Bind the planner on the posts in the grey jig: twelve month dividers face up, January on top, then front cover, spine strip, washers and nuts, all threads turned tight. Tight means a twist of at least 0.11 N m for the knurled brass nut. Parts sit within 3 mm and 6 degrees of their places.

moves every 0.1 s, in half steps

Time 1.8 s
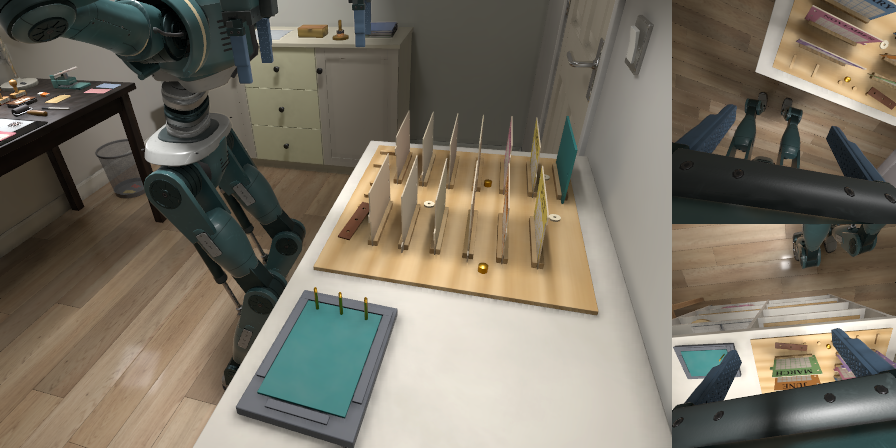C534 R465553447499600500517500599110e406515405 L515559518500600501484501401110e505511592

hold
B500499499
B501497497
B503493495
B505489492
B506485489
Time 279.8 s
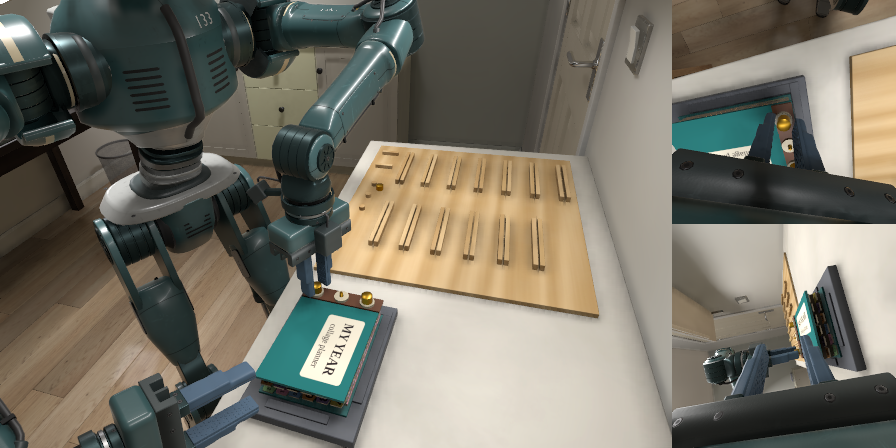C534 R473604327576515563492599487040e387554337 L488614377500600500563500578022e523536440

L499500498500428500478
L500500500500476500500
L500500500500522500500
L502500499500570500500
L502500499500602500500
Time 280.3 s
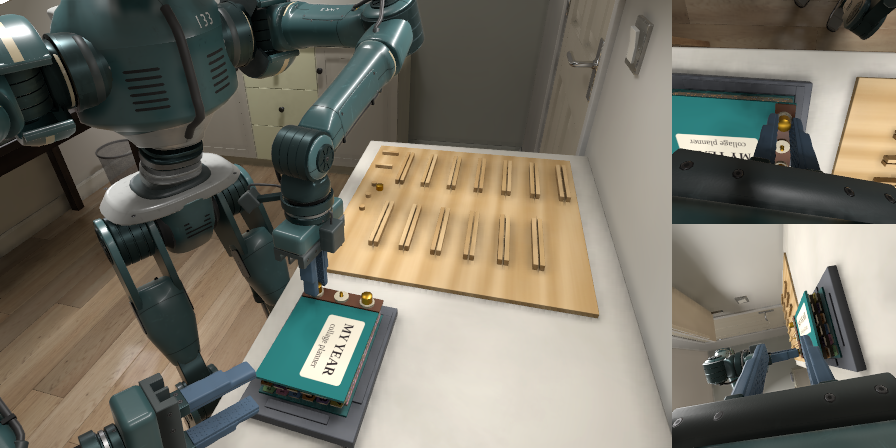C534 R473604327577515563492599487040e387554337 L488614377500600500557500582015e522536440

L502500499499618498500
L500500500499620498500
L500500500499620498500
L502500499499620498500e500500500
L502500499497622499500
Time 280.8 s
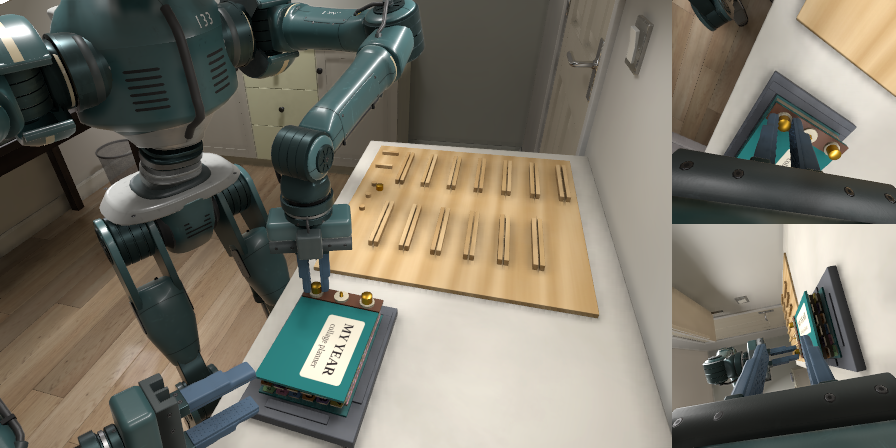C534 R473604327577515563492599487040e387554337 L488614377500600501600500491015e523538440

L502502499497622499500
L500502500499618498500
L500502500499620498500
L500502500500620500500
L502502499498622501500
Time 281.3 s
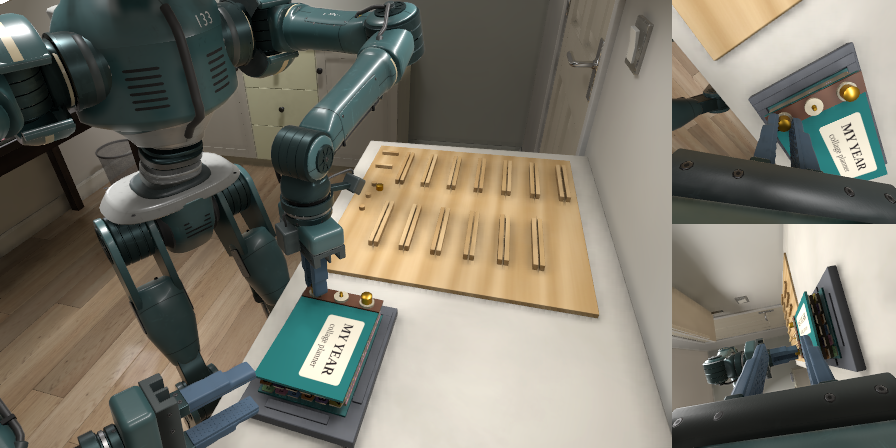C534 R473604327577515563492599487040e387554337 L488614377500600501538501408015e523540440

L500502500498620501500
L500502500497622499500
L500502500500620500500e501500502
L500502500500622500500
L500502500500622500500
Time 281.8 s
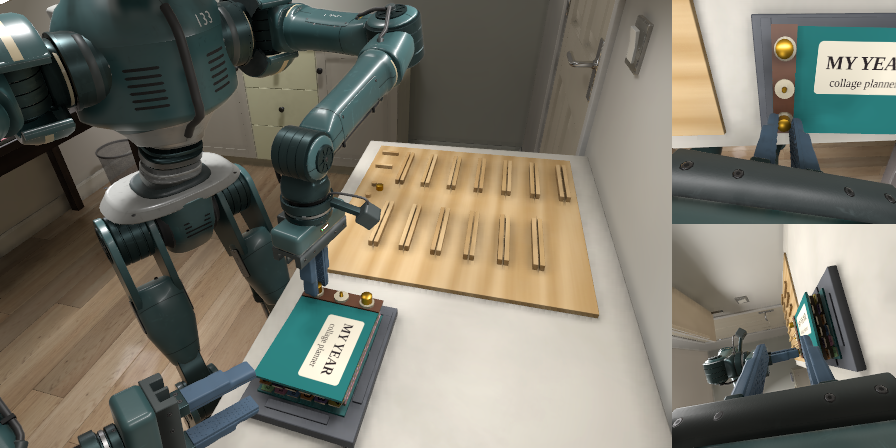C534 R473604327577515563492599487040e387554337 L488614377501600501436501423015e523541440

L502502499498620501500
L502502499498620501500
L502502499498616501500
L502502499500600500500
L502502499500576500500
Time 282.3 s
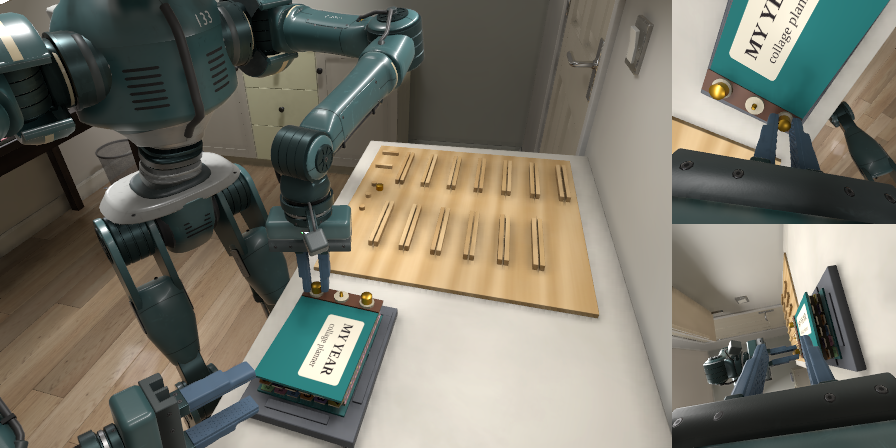C534 R473604327577515563492599487040e387554337 L488614377501600500401501514015e524542441

L502502499500542500500
hold
hold
hold
L502500499499500503510
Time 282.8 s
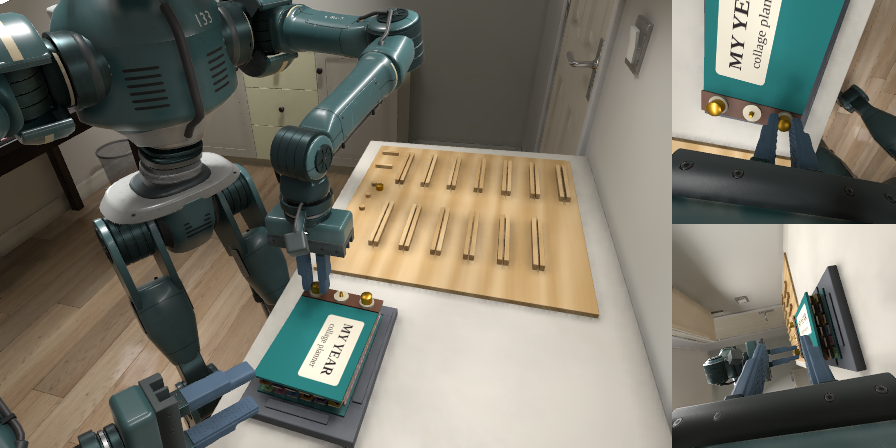C534 R473604327577515563492599487040e387554337 L488614377501600500405501533015e524542441

hold
L500498500
hold
hold
hold
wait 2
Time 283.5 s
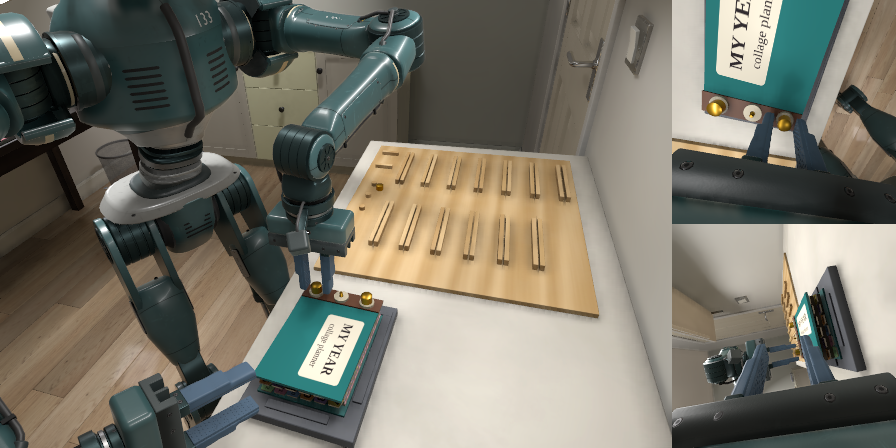C534 R473604327577515563492599487040e387554337 L488614377499600500405500533025e524543441

R500496500 L500496500e498490496
R500484500 L500484500
R500466500e493472499 L500466500e499464498
R500452500e493458499 L500452500e499452498
R500444500e496448500 L500446500e499448498
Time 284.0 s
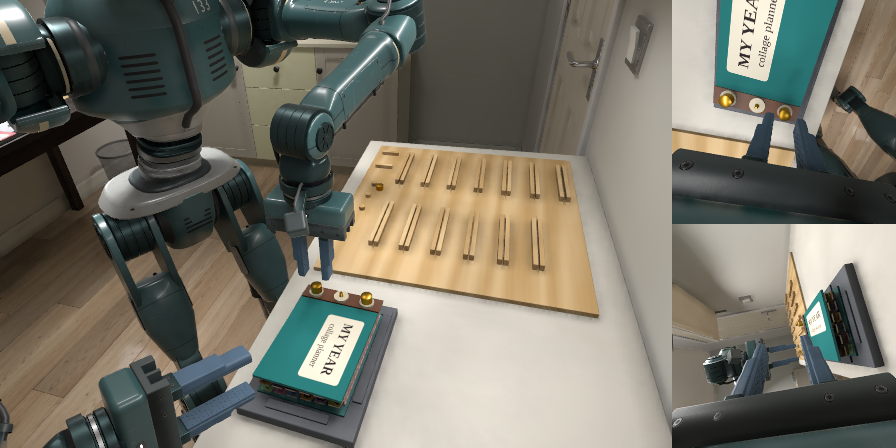C534 R473596326577515563492599487040e386548337 L488606377500600500405500533025e524535441

R501452502e500452500 L500452500e499452498
R500456500e500456500 L500456500e499456498
R500464500e503460501 L500464500e499462498
R500474500e505468502 L500474500e499468498
L500490500e499484498
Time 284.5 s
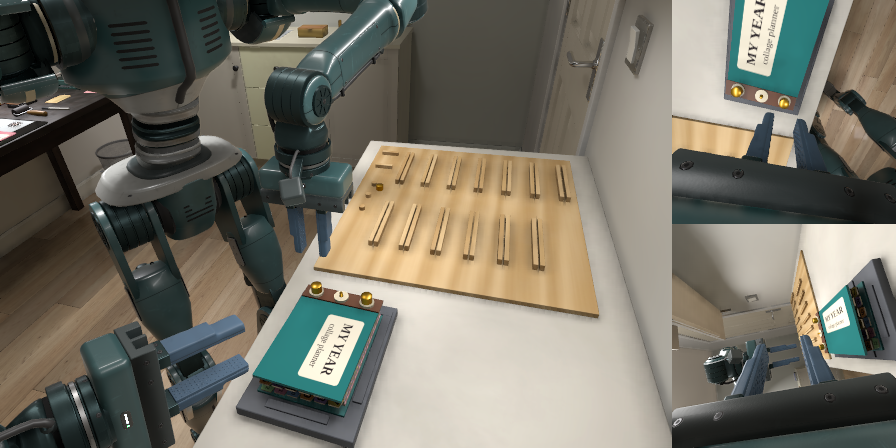C534 R473586327577515563492599487040e387537337 L488596377500600500405500533025e524524441

hold
hold
hold
hold
L505502513500486500504
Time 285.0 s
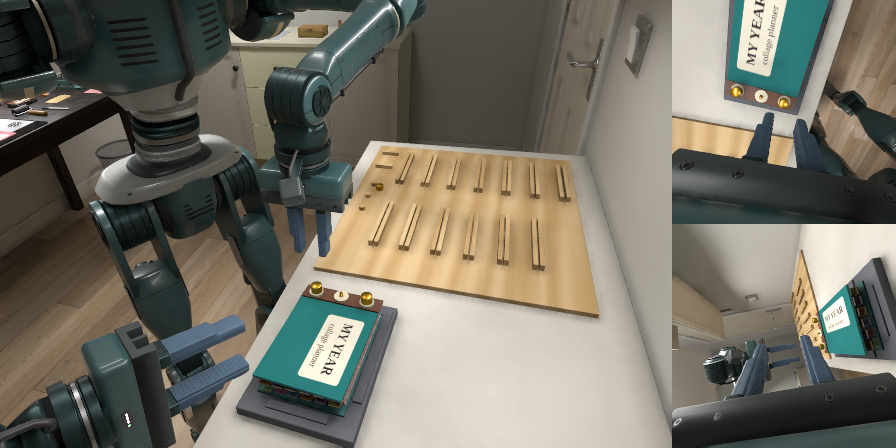C534 R473587327577515563492599487040e387537337 L488597377499600500405500532025e524524441

L511506528500468500500
L519512553502442499500
L524516571502422499500
L527520585500408500500
L529522589500400500500
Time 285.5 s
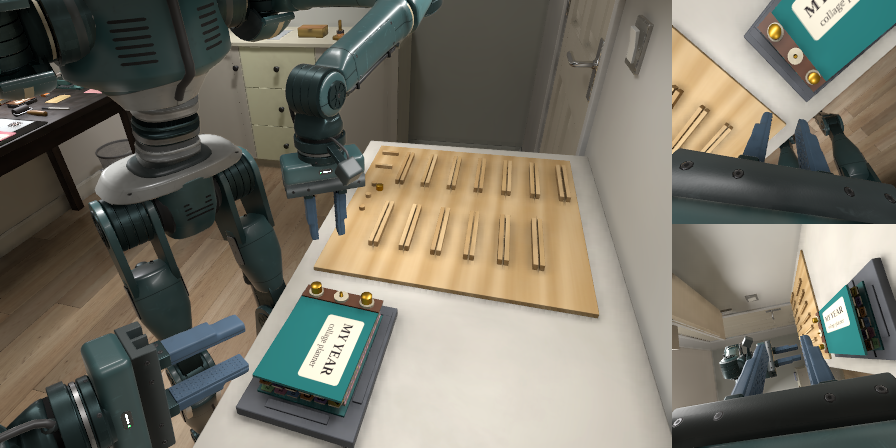C534 R473587327577515563492599487040e387537337 L494600394500600499405500470029e532524452

L529522589500396500500
L529520589501396502500
L529520589501396502500
L528520587503398501500e525506580
L529520589502396499500e519504583
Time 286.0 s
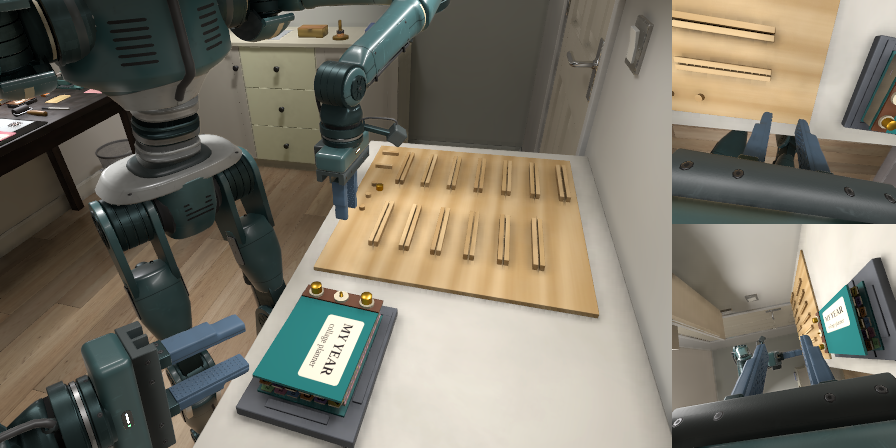C534 R473587327577515563492599487040e387537337 L501606417500600500468500405029e541526474

L530520586500398500500
L531520588500396500500
L529520589501396502500
L529520589500396500500
L529522589500396500500
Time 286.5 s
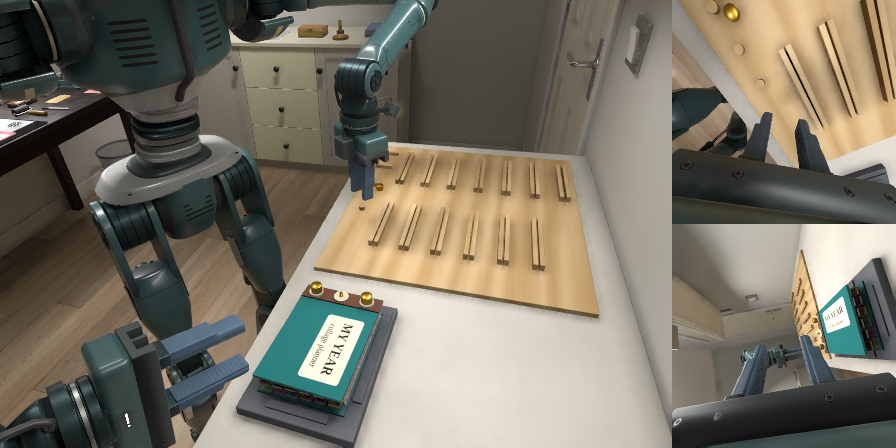C534 R473587327577515563492599487040e387537337 L508611440500600500558500418029e542530500

L531522592500398500500e479502609
L531524597501402502500
L532524598501408502500
L531526597502416499500
L524520575502436499500
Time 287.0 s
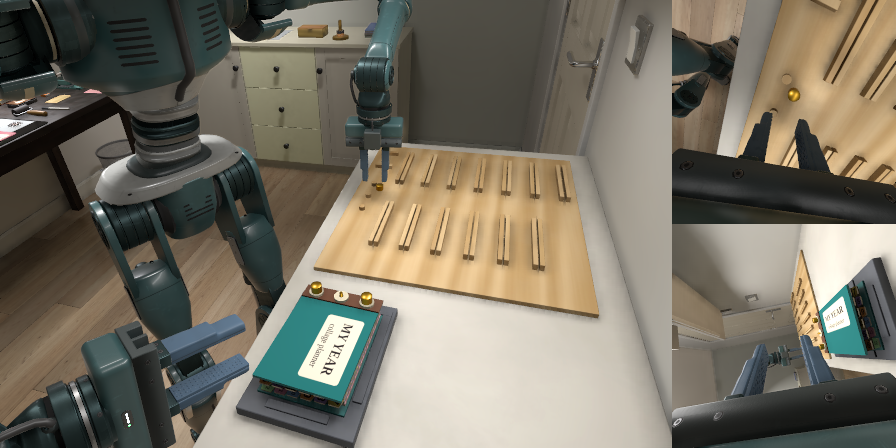C534 R473587327576515563492599487040e387537337 L515617463499600500598500482029e533530529

L517514550500460500500
L511506524500480500500
L504502507
hold
hold
L502508499
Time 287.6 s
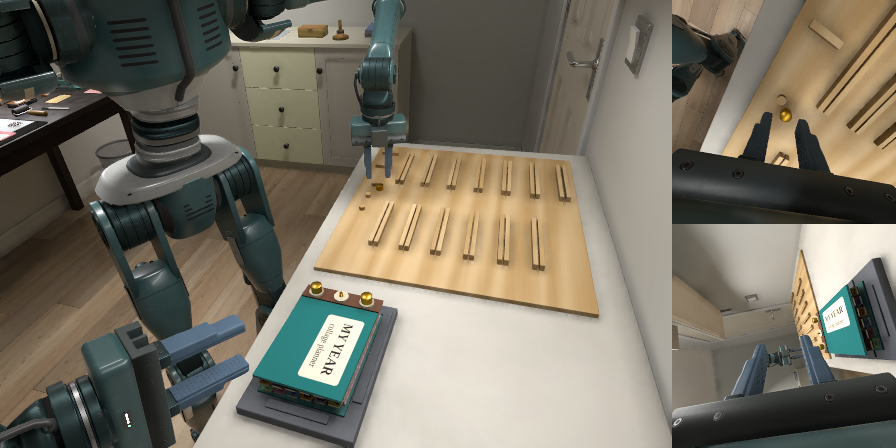C534 R473587327577515563492599487040e387537337 L518619470500600500600500501029e528530536

L504520498
L504530498
L502532499
L500524500
L500514500
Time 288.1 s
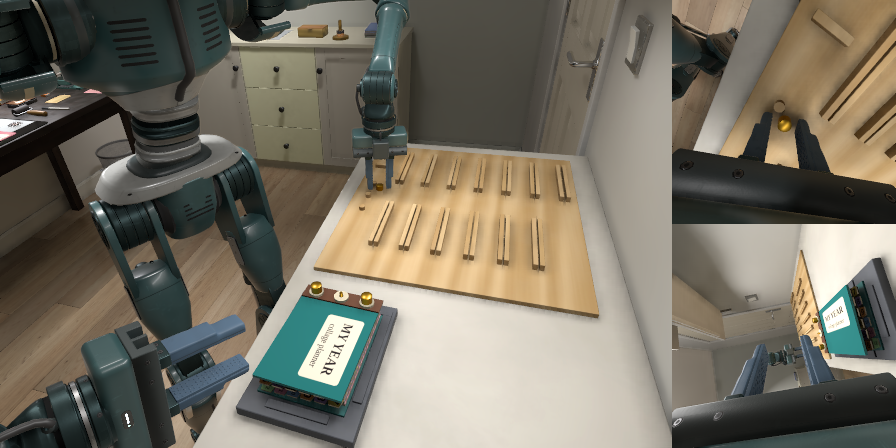C534 R473587327577515563492599487040e387537337 L518625469499600500600501501029e530531533

hold
hold
L500500500500500500471
hold
hold
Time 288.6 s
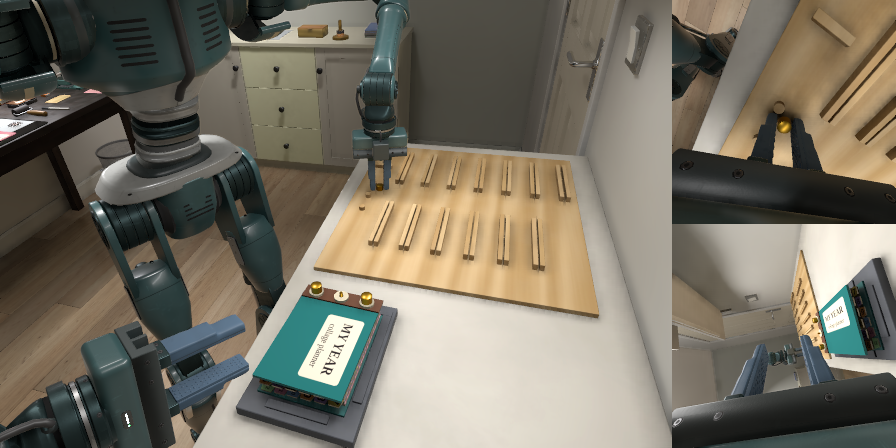C534 R473587327577515563492599487040e387537337 L518626470499600500600501501016e530532533

hold
hold
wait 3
L500496500
L500490500
L501476497500498500500
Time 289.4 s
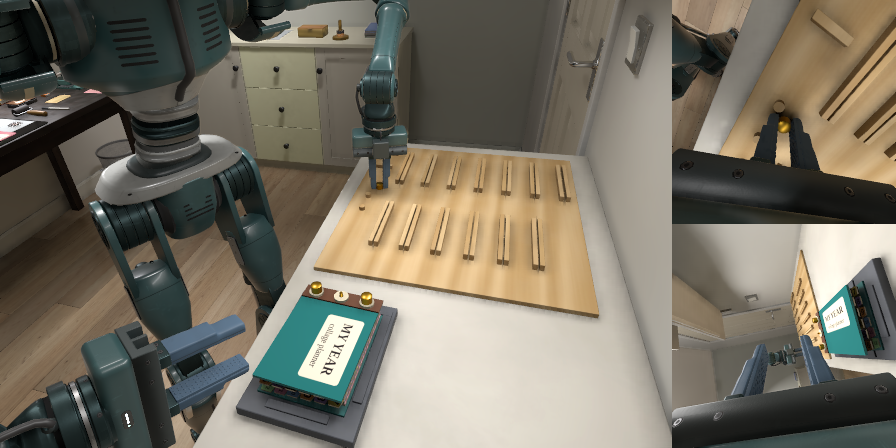C534 R473587327577515563492599487040e387537337 L518624470499600500600501501015e530531533

L498464492500494500500
L492456472500482500500
L486452448500466500500
L479456418500448500500e541502424
L471462395500432500500e551504391
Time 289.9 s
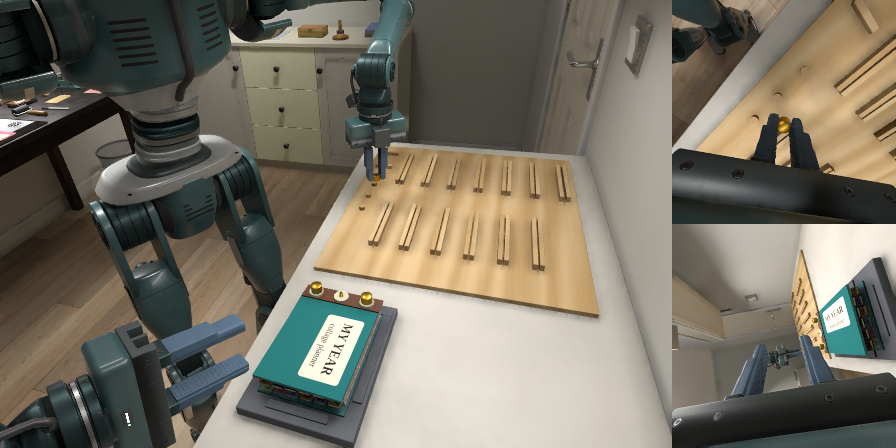C534 R473587327577515563492599487040e387537337 L515613456500600500595500530015e534531527

L468470381500422500500e548506370
L467478379498418501500e534508364
L466486377498416501500
L467492375498412501500
L467496375498412501500
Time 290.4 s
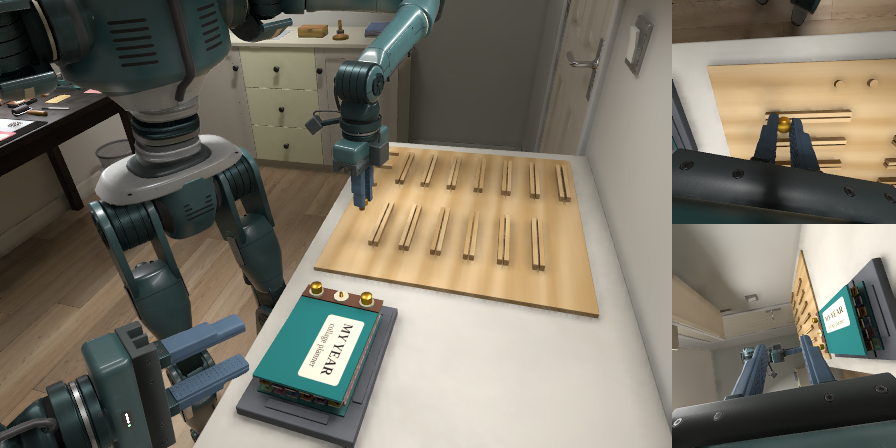C534 R473587327577515563492599487040e387537337 L507609424500600500549500587015e542534491

L465496376498412501500
L465494376498412501500
L465496376498412501500e464512381
L466498377500414500500e456508388
L468498377500416500500e445514393
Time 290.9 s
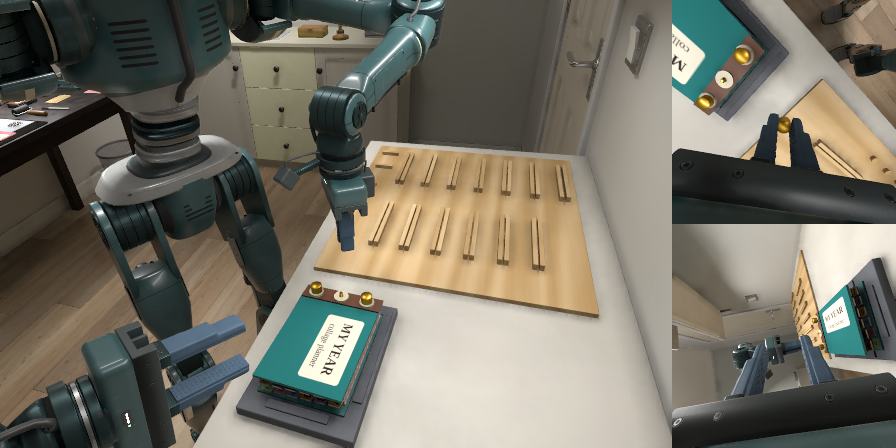C534 R473587327577515563492599487040e387537337 L499608392500600500472500596015e535538460

L468502381498424501500
L471506395498436501500
L479508418499452498500
L487504446499470498500
L495504473497486499500
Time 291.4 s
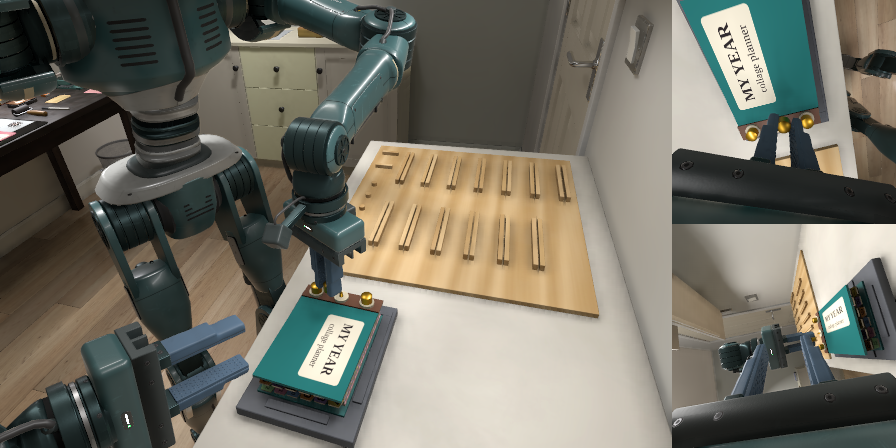C534 R473587327577515563492599487040e387537337 L493609370500600500433500575015e520542439

hold
hold
L501500502500500500500
L503500501500498500500
L511502508503490501500
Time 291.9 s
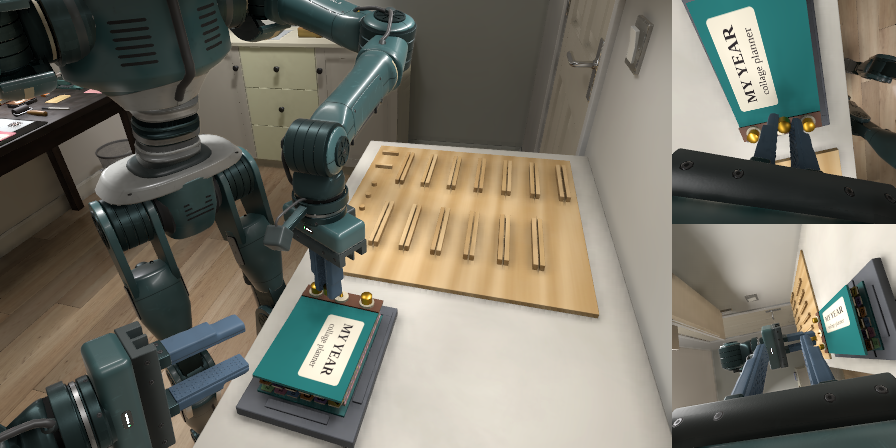C534 R473587327577515563492599487040e387537337 L493609370500600499433501574015e520542439

L519504515503482501500
L521508518500480500500
L518508517500482500500
L510508510
L505506504
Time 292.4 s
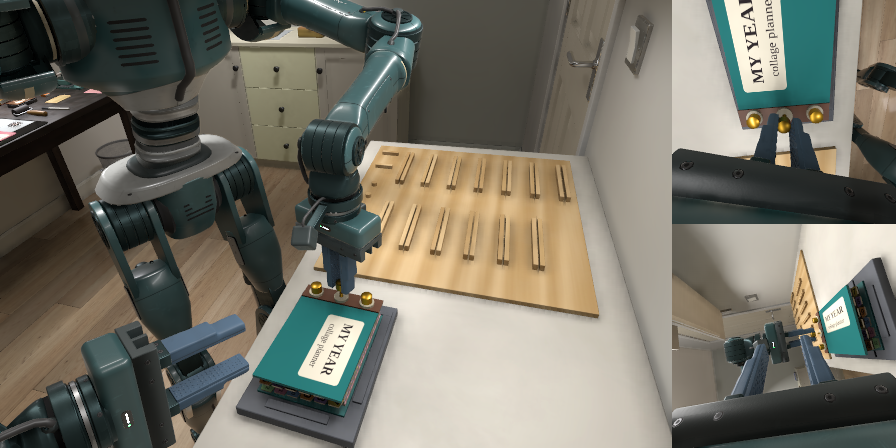C534 R473587327577515563492599487040e387537337 L497611373500600500423500563015e523543443

L502506499500500500500
L502506499
L500506500
L500508500
L500508500
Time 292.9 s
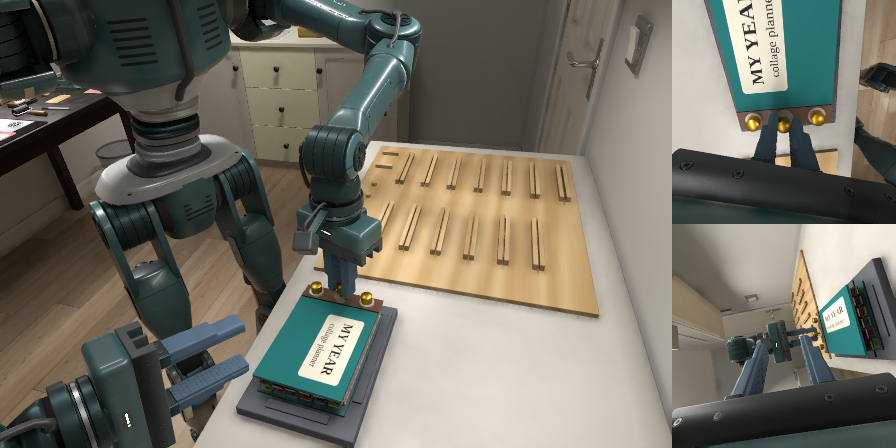C534 R473587327577515563492599487040e387537337 L498613373500600500423500563015e523544443

L500508500
L500508500
L500510500
hold
hold
L500506500
L500504500
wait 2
L501504502
hold
L499504503
hold
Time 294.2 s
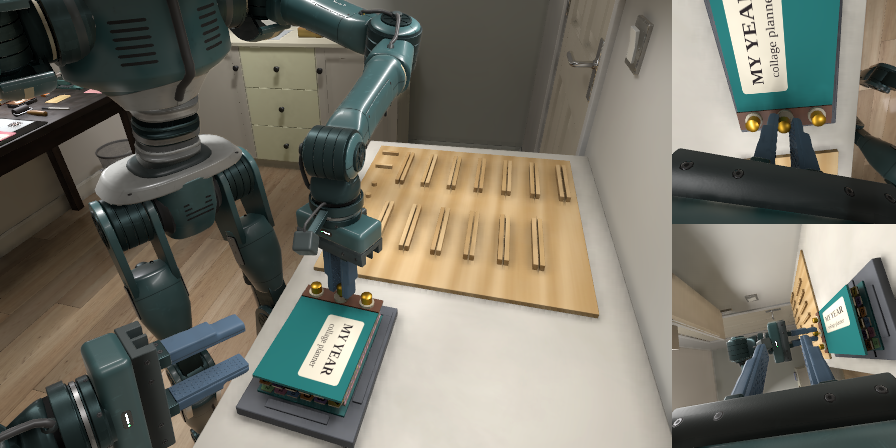C534 R473587327577515563492599487040e387537337 L497613373500600500423500563015e523544443

L496504502
L497502499
L499500498
L501500497
L503500496
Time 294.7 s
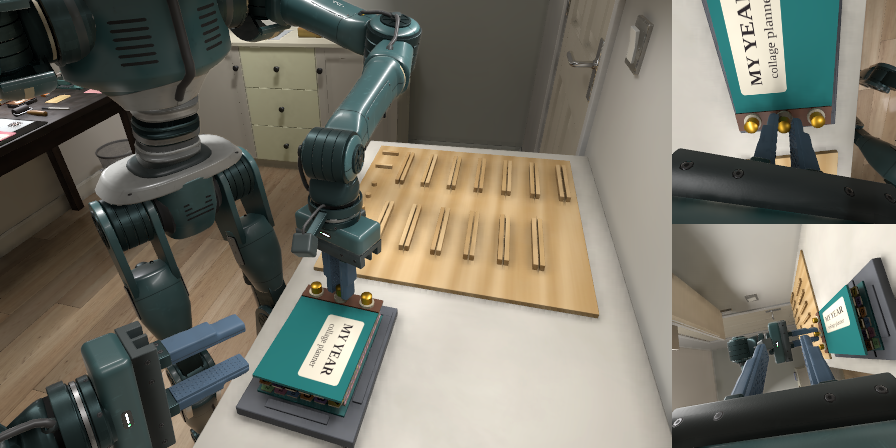C534 R473587327577515563492599487040e387537337 L497613373500600501423500563015e522544442

L504500498
L504500500
L505500502
hold
L504500503
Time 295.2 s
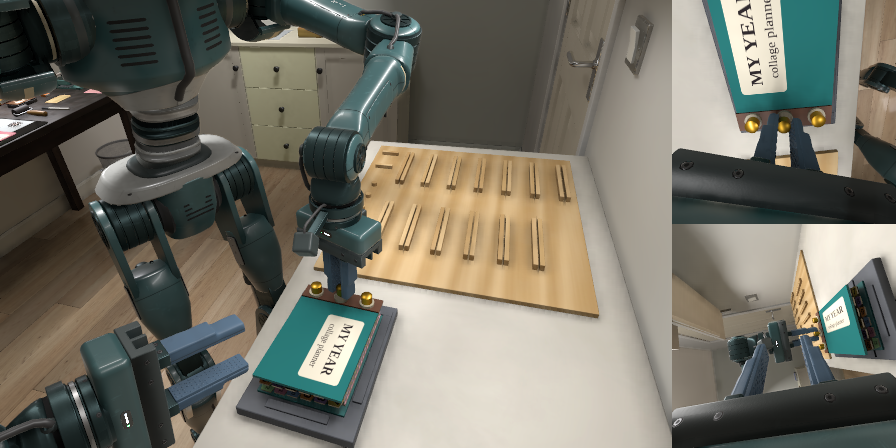C534 R473586327577515563492599487040e387537337 L497613373499600500423499564015e522544443

L502502504
L501504502
L500506500
L502508499
hold
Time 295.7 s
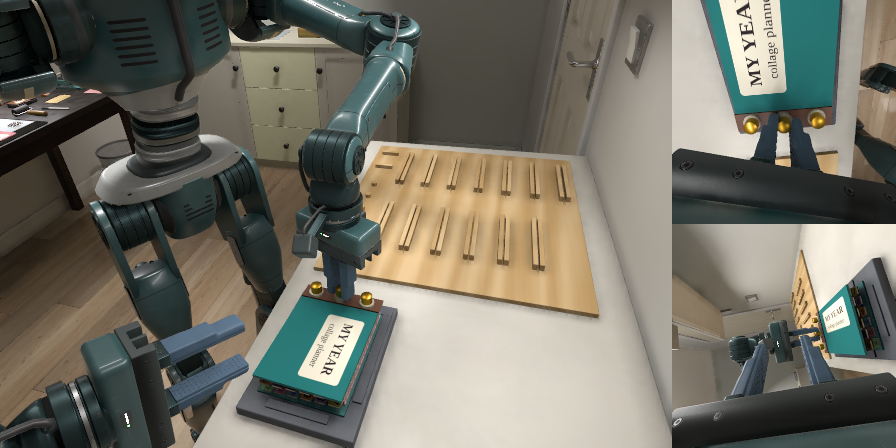C534 R473587327577515563492599487040e387537337 L497614373500600500423499563015e522544443

R500500500
hold
hold
L503502501500516500500
L503502501500538500500
L503502501500574500500
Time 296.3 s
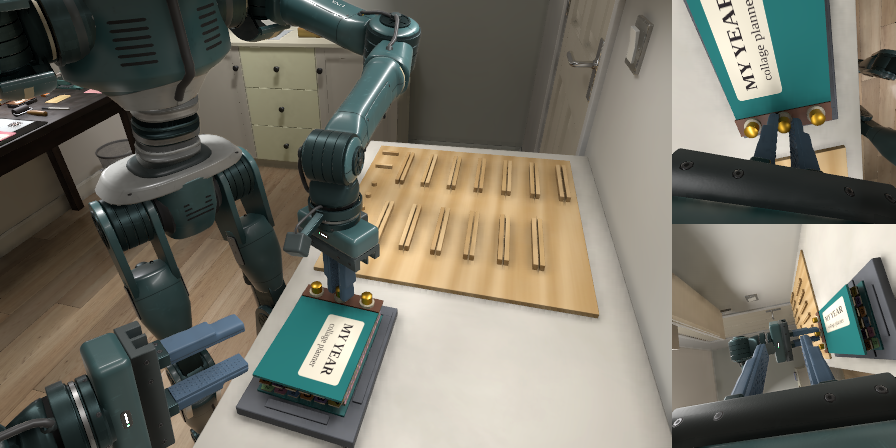C534 R473586327577515563492599487040e387537337 L497614373500600501436499576015e522544442

L503502501500606500500
L504502500500622500500
L504502500499626498500
L504502498499624498500
L504502498500626500500
